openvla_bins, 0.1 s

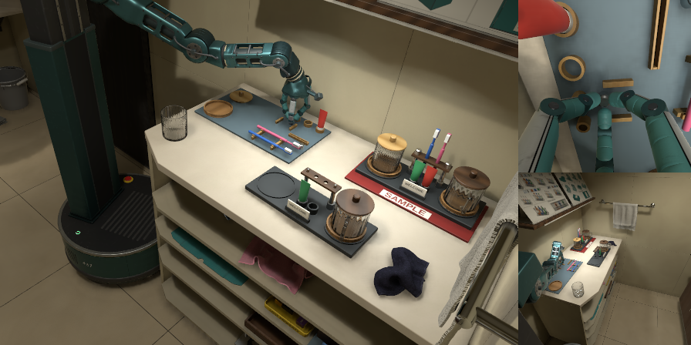R 115 -192 1487, -8 77 63, -96 12 -26, 13, tips 0 -15 152, 13 7 153, -13 7 152. Base. Camera 821, 8 -77 -63

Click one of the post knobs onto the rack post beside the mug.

128 125 126 127 134 133 64 128 129 129 128 128 128 129 127 129 128 128 128
